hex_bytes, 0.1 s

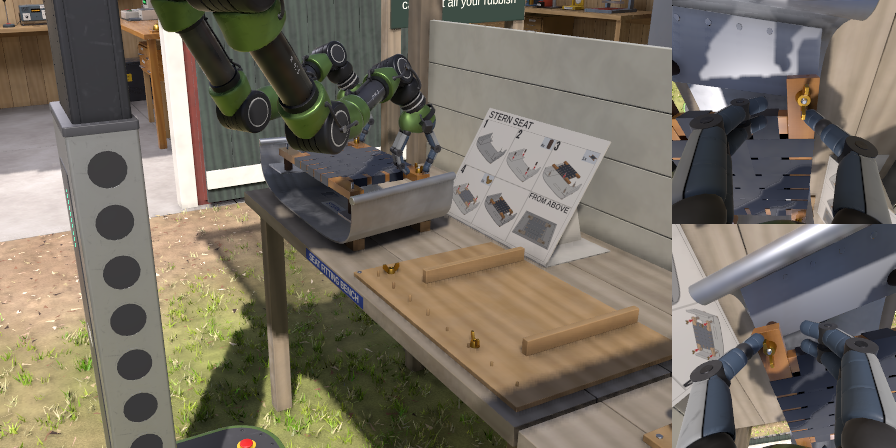R 182 475 1629, -4 100 -2, -95 -4 -30, 40, tips 0 -31 146, 12 26 146, -12 26 147. L 36 473 1936, -3 100 -1, 95 3 30, 39, tips 0 31 146, 12 -26 146, -12 -26 147. Base. Camera 1401, -1 36 93, 100 2 0

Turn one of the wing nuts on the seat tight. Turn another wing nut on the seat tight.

800800800800800800B6C8008137F9800800800800800800800800800800800800B748007F4800800800800800800800800800800
